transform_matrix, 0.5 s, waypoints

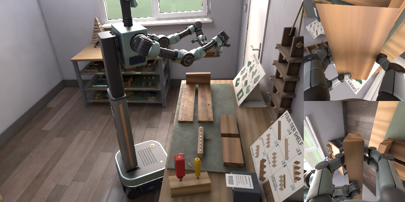R 720 -22 1113, 22 70 -68, -28 -63 -73, 26, tips 0 -21 145, 12 22 146, -12 22 146. L 655 23 1108, -9 -69 -72, 23 69 -69, 93, tips 0 56 146, 12 -54 147, -12 -54 147. Base. Camera -315 -1583 1784, 25 83 -51, 94 -34 -10
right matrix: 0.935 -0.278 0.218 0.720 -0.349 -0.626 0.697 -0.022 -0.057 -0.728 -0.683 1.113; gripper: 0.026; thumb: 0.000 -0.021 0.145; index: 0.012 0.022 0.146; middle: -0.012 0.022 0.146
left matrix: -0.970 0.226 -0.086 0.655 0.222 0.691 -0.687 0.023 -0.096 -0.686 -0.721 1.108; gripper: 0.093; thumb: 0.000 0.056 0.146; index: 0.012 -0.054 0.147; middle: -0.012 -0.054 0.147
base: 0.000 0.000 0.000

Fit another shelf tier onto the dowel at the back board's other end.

right matrix: 0.936 -0.275 0.221 0.719 -0.348 -0.623 0.701 -0.024 -0.055 -0.732 -0.679 1.114; gripper: 0.011; thumb: 0.000 0.012 0.127; index: 0.012 -0.005 0.135; middle: -0.012 -0.005 0.135
left matrix: -0.971 0.226 -0.085 0.655 0.221 0.692 -0.687 0.022 -0.097 -0.686 -0.722 1.109; gripper: 0.079; thumb: 0.000 0.015 0.140; index: 0.012 -0.020 0.144; middle: -0.012 -0.021 0.144
base: 0.000 0.000 -0.001
